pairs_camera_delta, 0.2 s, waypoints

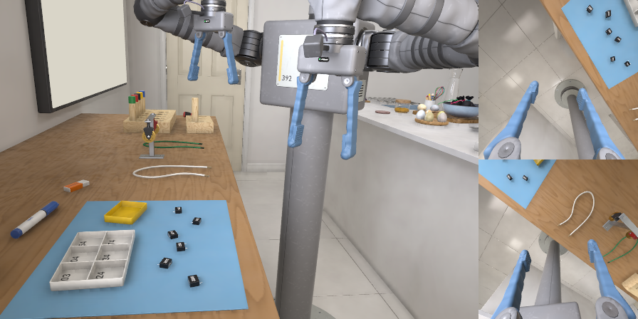R -72 -217 931, -4 96 28, -82 -19 54, 124. L 141 -27 602, -5 96 28, -77 -21 60, 85. Camera 326, 4 -96 -28

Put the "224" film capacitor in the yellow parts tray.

R: position x=+0 y=+0 z=+0 rotation rx=+0.0 ry=+0.0 rz=-0.1 | L: position x=-57 y=+21 z=+0 rotation rx=-0.6 ry=+6.4 rz=+2.8 grip=-13
